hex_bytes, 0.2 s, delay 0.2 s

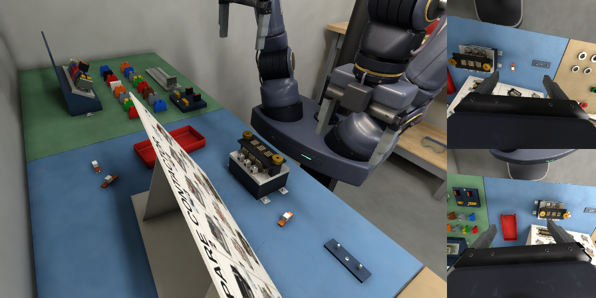R 49 163 646, 0 100 0, 67 0 -74, 110. L 232 258 369, 0 100 0, 61 0 -80, 96. Camera 479, 3 61 79, 100 -5 0

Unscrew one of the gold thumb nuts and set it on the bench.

8008008008008008000007A476185D7FF801CE2A7B
